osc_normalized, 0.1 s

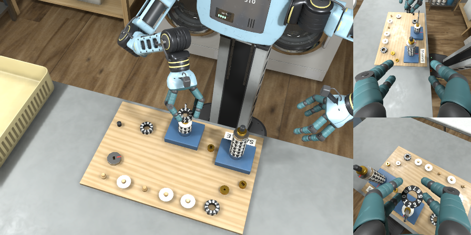R 508 0 225, 47 39 -79, 65 -76 0, 35, tips 19 -26 131, 19 25 131, -19 29 132, -19 -29 132. L 425 319 280, 11 -64 -76, -99 -17 0, 72, tips 19 44 131, 19 -44 131, -19 -44 131, -19 44 131. Camera 1116 266 1111, -53 -26 -81, -44 90 0

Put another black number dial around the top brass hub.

[-0.067, -0.036, -0.014, 0.001, -0.004, -0.082, 0.38, 0.000, 0.000, 0.000, 0.000, 0.000, 0.000, 0.000, 0.000, -0.006, 0.000, 0.006, -0.006, 0.000, 0.000, 0.000, 0.000, 0.000, 0.000, -0.29, 0.000, 0.000, 0.000, 0.000, 0.000, 0.000, 0.000, 0.000, 0.000, 0.000, 0.000, 0.000]
